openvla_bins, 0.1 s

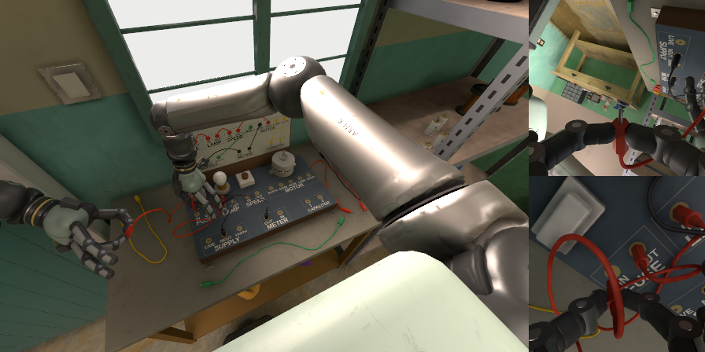R -223 92 666, -4 78 63, 95 22 -21, 5, tips 0 -15 144, 23 77 145, 0 8 146, -23 78 145. L -305 135 468, 88 38 27, -5 -50 87, 6, tips 0 15 129, 23 -78 145, 0 -8 131, -23 -78 145. Base. Head -24 49. Camera 660, 0 -65 -76

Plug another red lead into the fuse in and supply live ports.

128 129 128 126 129 127 0 128 128 128 128 128 128 128 128 128 128 128 128 128 128 128 128 128 128 0 128 128 128 128 128 128 128 128 128 128 128 128 128 128 128 128 128
